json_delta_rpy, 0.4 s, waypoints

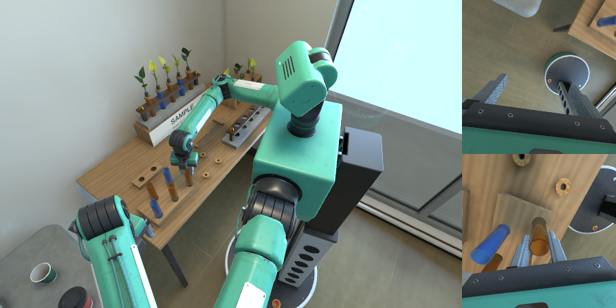R 483 -5 975, 1 0 -100, -96 -29 -1, 31. L 364 434 1222, 0 0 -100, 0 -100 0, 110. Base. Camera 66 548 1852, 23 -62 -75, -94 -35 0

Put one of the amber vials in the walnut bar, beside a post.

{"right": {"position": {"x": -0.7, "y": -3.1, "z": 44.3}, "rotation": {"roll": -0.1, "pitch": 0.1, "yaw": 0.3}, "grip": 0.00}, "left": {"position": {"x": 0.2, "y": 0.0, "z": 0.0}, "rotation": {"roll": 0.1, "pitch": 0.0, "yaw": 0.0}}, "base": {"forward": -0.1, "left": 0.2, "turn_left": 0.0}}
